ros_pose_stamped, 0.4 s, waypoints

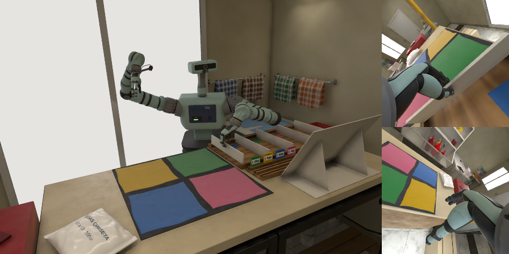R 441 -333 348, 0 0 -100, 100 0 0, 81, tips 13 -10 103, 18 89 104, 3 90 105. L 510 137 66, -2 -2 -100, -56 83 -1, 4, tips 12 -30 105, 18 -46 106, 4 -47 105. Base. Camera 1800 81 589, -95 -9 -31, -8 100 -5
right_pose: {position: {x: 0.4413, y: -0.3328, z: 0.3477}, orientation: {x: -0.707, y: -0.707, z: -0.001, w: 0.001}}
right_gripper: {position: 0.0806}
right_thumb: {thumb_x: 0.0126, thumb_y: -0.0104, thumb_z: 0.1033}
right_index: {index_x: 0.0178, index_y: 0.0890, index_z: 0.1043}
right_middle: {middle_x: 0.0034, middle_y: 0.0896, middle_z: 0.1053}
left_pose: {position: {x: 0.5101, y: 0.1374, z: 0.0665}, orientation: {x: 0.292, y: -0.956, z: 0.008, w: 0.012}}
left_gripper: {position: 0.0043}
left_thumb: {thumb_x: 0.0123, thumb_y: -0.0296, thumb_z: 0.1049}
left_index: {index_x: 0.0185, index_y: -0.0457, index_z: 0.1061}
left_middle: {middle_x: 0.0036, middle_y: -0.0474, middle_z: 0.1055}
base: {forward: 0.0000, left: 0.0000, turn_left: 0.000}

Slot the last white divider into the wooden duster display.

right_pose: {position: {x: 0.4412, y: -0.3328, z: 0.3477}, orientation: {x: -0.707, y: -0.707, z: -0.001, w: 0.001}}
left_pose: {position: {x: 0.5097, y: 0.1374, z: 0.0642}, orientation: {x: 0.292, y: -0.956, z: 0.005, w: 0.004}}
left_gripper: {position: 0.0000}
left_thumb: {thumb_x: 0.0134, thumb_y: -0.0366, thumb_z: 0.1029}
left_index: {index_x: 0.0178, index_y: -0.0404, index_z: 0.1042}
left_middle: {middle_x: 0.0037, middle_y: -0.0451, middle_z: 0.1052}
base: {forward: 0.0001, left: -0.0002, turn_left: 0.000}
